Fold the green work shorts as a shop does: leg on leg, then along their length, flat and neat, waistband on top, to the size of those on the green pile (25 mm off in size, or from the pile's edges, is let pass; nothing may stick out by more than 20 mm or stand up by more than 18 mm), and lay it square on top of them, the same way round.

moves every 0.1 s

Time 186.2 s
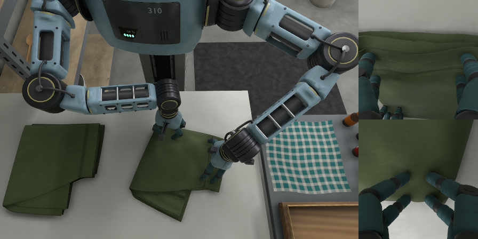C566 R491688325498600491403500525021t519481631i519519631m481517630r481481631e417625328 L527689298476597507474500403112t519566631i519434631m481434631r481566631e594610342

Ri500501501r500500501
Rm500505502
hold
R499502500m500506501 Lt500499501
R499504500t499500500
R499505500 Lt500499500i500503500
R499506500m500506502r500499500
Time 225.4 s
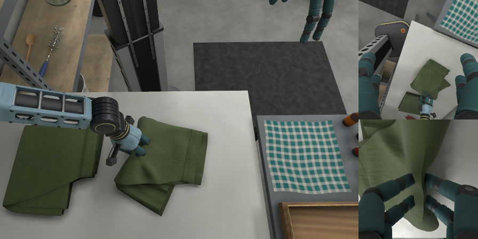C566 R466671305517598495406518529006t518490628i519512626m481514630r481491628e397570306 L570596361491600497536500407112t518566631i519433631m481434631r481566631e597538436

R483485500
R482486500t500523487
R482487500500499499500
R482489500
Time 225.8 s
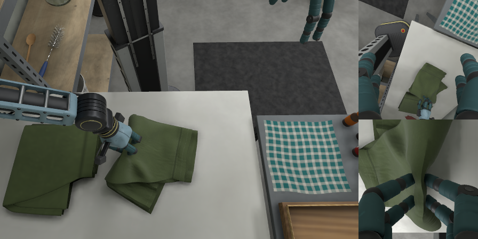C566 R460666305518598495406519528006t518490628i519512626m481514630r481491628e391566307 L570596361491600497536500407112t518566631i519433631m481434631r481566631e597538436

R483490500500499499500
R484491500
R486492500500499500500
R488494500
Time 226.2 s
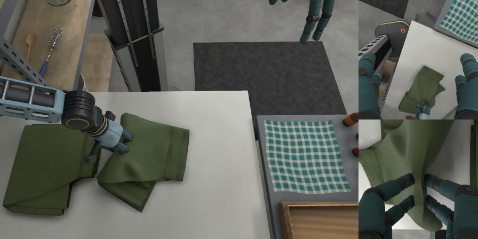C566 R455664305519598495406519527006t518490628i519512626m481514630r481491628e386562309 L569596361491600497536500407112t518566631i519433631m481434631r481566631e597538436

R491496500500499500500
hold
hold
hold
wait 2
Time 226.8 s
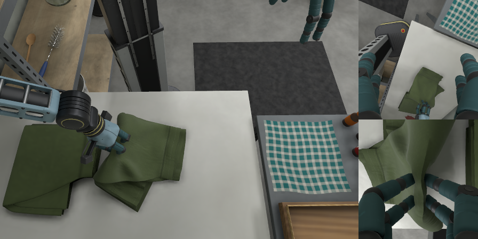C566 R454663305519598495406519526006t518490628i519512626m481514630r481491628e384560310 L569596361491600497536500407112t518566631i519433631m481434631r481566631e597538436

R495498501500499500500
R490496500
R485494500500498500500
R482494499500498500500
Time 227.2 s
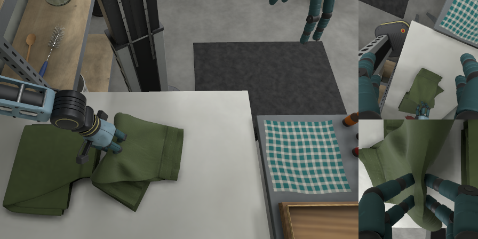C566 R451662305519598496405519525006t518490628i519512626m481514630r481491628e383559311 L570596361491600497536500407112t518566631i519433631m481434631r481566631e597538436

R480493499500497500500
R478493499500497500500
R476492499500497500500
R475493499499497500500
